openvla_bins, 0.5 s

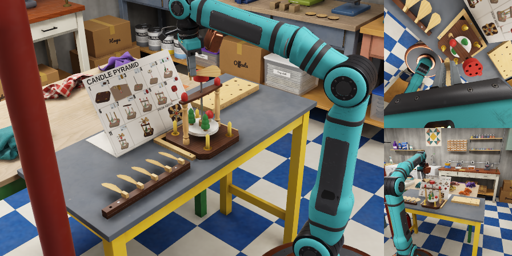R 0 -191 1562, 9 86 50, -29 -45 84, 11. Base. Camera 904, -3 -88 -48

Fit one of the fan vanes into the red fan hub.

162 84 156 131 191 164 0 128 128 128
